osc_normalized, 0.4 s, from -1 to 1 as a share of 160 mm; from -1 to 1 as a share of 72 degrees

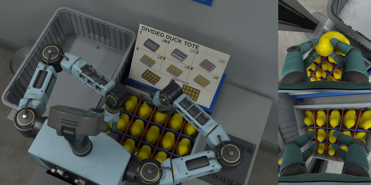R 403 -141 251, 10 24 -97, 2 -97 -24, 37, tips 19 -27 131, 19 27 131, -19 26 131, -19 -27 131. L 231 25 259, -29 17 -94, 82 56 -14, 24, tips 19 20 130, 19 -20 131, -19 -21 131, -19 21 131. Base. Camera -169 -322 1699, 37 18 -91, 40 -92 -1

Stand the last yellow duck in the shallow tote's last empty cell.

[0.001, 0.002, 0.000, 0.000, 0.000, 0.000, 0.33, 0.000, 0.000, 0.000, 0.000, 0.000, 0.000, 0.000, 0.000, 0.000, 0.000, 0.000, 0.000, -0.037, -0.041, -0.404, -0.112, 0.072, -0.287, 0.83, 0.000, 0.000, 0.000, 0.000, 0.000, 0.000, 0.000, 0.000, 0.000, 0.000, 0.000, 0.000, 0.000, 0.000, 0.000]
